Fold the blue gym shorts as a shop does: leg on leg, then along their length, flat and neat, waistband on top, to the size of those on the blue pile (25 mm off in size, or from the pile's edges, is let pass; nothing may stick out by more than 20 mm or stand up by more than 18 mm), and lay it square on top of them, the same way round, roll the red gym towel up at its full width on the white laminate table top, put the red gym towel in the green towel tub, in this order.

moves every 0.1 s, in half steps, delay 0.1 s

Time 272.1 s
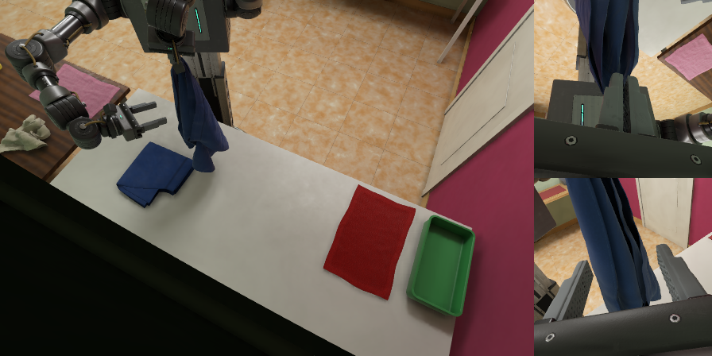C563 R416683403580524556557500418066e322658429 L432649420477590537403479491003e483591465

R537500512498498501500
R534498510499498503497
R530498512499498503500
R525498510
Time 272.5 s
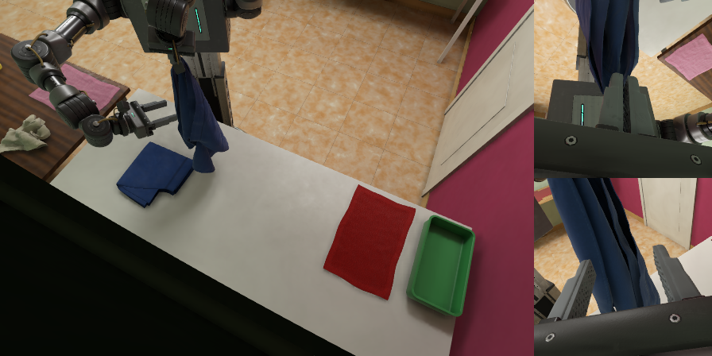C563 R424683405579525557558500419060e327658428 L432649420477590537403479491003e483591465

hold
hold
hold
hold
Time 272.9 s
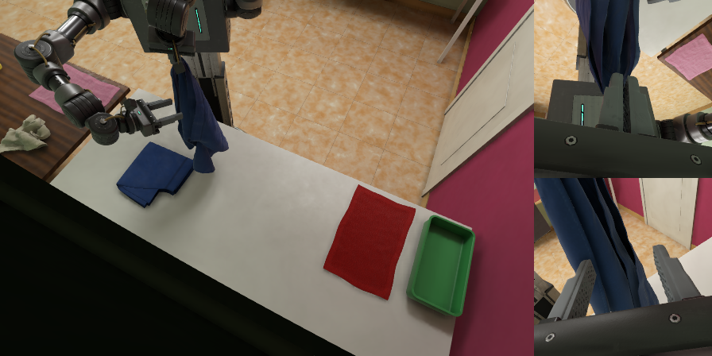C563 R426683406578526557559500419060e328658428 L432649420477590537403479490003e483591465

hold
hold
hold
hold
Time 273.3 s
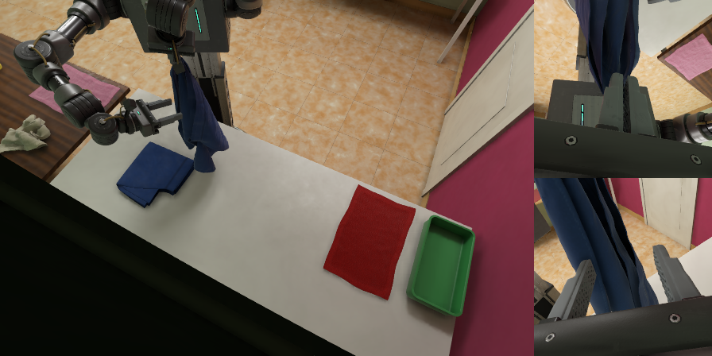C563 R426683406578525557559500419060e328658428 L432649420477590537403479490003e483591465

hold
hold
hold
hold
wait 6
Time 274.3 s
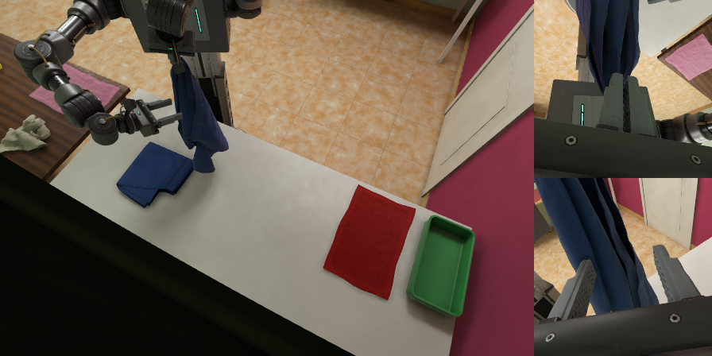C563 R426683406578525557559500419060e328658428 L432649420477590537403479490003e483591465

hold
R506500500498500501497
R513500499498500501494
R514500499
R514500499499502503496
R514500499
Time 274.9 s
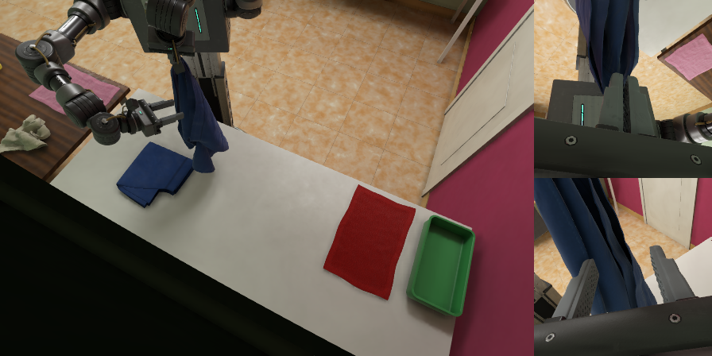C563 R428683406578526556559500419050e330657427 L432649420477590537403479490003e483591465

R514500499
R514502503
R516504509
R518506512
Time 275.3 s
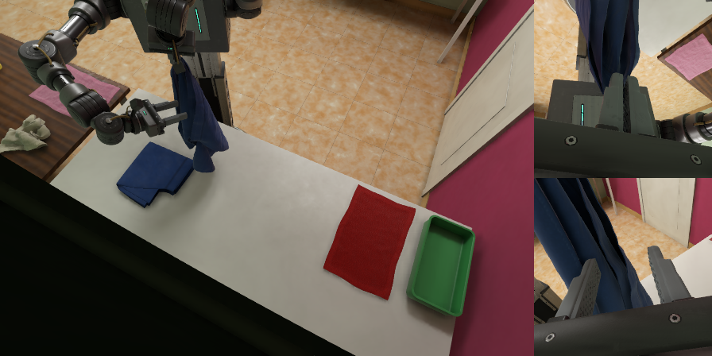C563 R431683406578527556558500418050e332657427 L432649420477590537403479491003e483591465

R518506514
R518506512
R516504513
R510502509
